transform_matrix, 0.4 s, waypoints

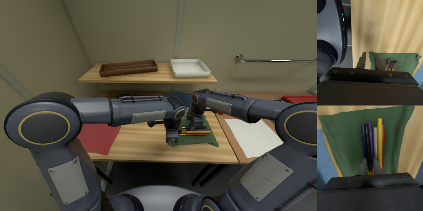R 438 -197 32, 0 0 -100, -100 -2 0, 19. L 330 -55 67, 0 1 -100, 100 0 0, 24. Base. Head 0 42. Camera 56 -1 549, 74 0 -67, 0 -100 0
right matrix: 0.023 -1.000 0.003 0.438 -1.000 -0.023 0.002 -0.197 -0.002 -0.003 -1.000 0.032; gripper: 0.019
left matrix: 0.003 1.000 -0.002 0.330 1.000 -0.003 0.006 -0.055 0.006 -0.002 -1.000 0.067; gripper: 0.024
base: 0.000 0.000 0.000
head: -0.001 0.735

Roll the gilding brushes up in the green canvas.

right matrix: 0.023 -1.000 0.003 0.437 -1.000 -0.023 0.001 -0.198 -0.001 -0.003 -1.000 0.052
head: -0.001 0.736
